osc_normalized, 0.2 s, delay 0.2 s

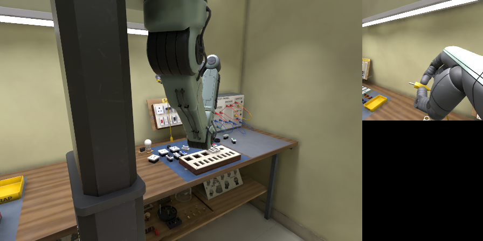R 236 419 478, -76 15 -63, -16 90 41, 0, tips 23 42 129, 25 66 131, 8 54 75, -13 52 67. Base. Camera -179 -435 551, 51 82 -26, 85 -53 0

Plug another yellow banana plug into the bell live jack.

[0.000, 0.000, 0.000, 0.000, 0.000, 0.000, 0.99, 0.000, -0.013, 0.006, -0.006, 0.012, 0.006, 0.000, -0.009, 0.014, 0.000, -0.007, 0.013, 0.000, 0.000, 0.000]
